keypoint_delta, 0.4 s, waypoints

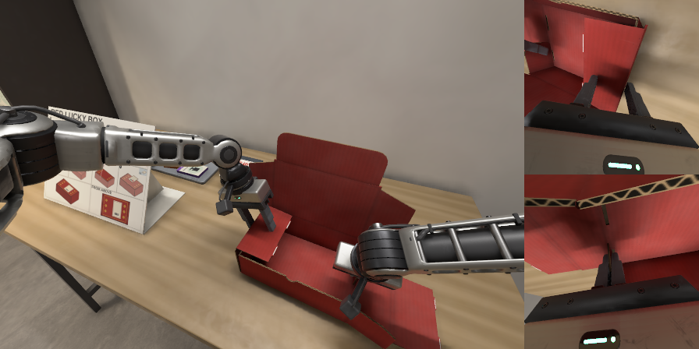R 214 477 280, 17 91 39, -92 0 40, 3. L -3 421 372, 36 93 -9, -82 36 43, 50. Base. Camera 508, 0 59 81, 100 0 0

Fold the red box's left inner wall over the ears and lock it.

R502501501493503498501503494 L531523453459481588459526591 B500500500
